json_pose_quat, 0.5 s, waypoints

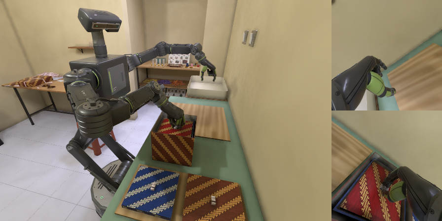R 466 -113 161, 3 5 -100, 100 1 3, 9, tips 15 34 124, 24 58 126, 6 58 125, -9 40 59, -21 38 54. L 603 350 280, 1 0 -100, -100 -1 -1, 43, tips 15 -7 125, 15 -86 126, 6 -44 75, -10 -40 66, -21 -39 60. Base. Camera 574 -729 581, -22 85 -47, 97 25 0
{"right": {"position": [0.466, -0.113, 0.161], "rotation": [0.007, -0.702, -0.712, -0.031], "gripper": 0.009, "thumb": [0.015, 0.034, 0.124], "index": [0.024, 0.058, 0.126], "middle": [0.006, 0.058, 0.125], "ring": [-0.009, 0.040, 0.059], "little": [-0.021, 0.038, 0.054]}, "left": {"position": [0.603, 0.350, 0.280], "rotation": [0.002, -0.709, 0.705, -0.002], "gripper": 0.043, "thumb": [0.015, -0.007, 0.125], "index": [0.015, -0.086, 0.126], "middle": [0.006, -0.044, 0.075], "ring": [-0.010, -0.040, 0.066], "little": [-0.021, -0.039, 0.060]}, "base": [0.000, 0.000, 0.000]}

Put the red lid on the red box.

{"right": {"position": [0.466, -0.114, 0.165], "gripper": 0.017, "thumb": [0.015, 0.029, 0.124], "index": [0.024, 0.063, 0.127], "middle": [0.007, 0.063, 0.125], "ring": [-0.010, 0.040, 0.059]}, "left": {"position": [0.603, 0.351, 0.280], "gripper": 0.042, "ring": [-0.010, -0.040, 0.067]}}
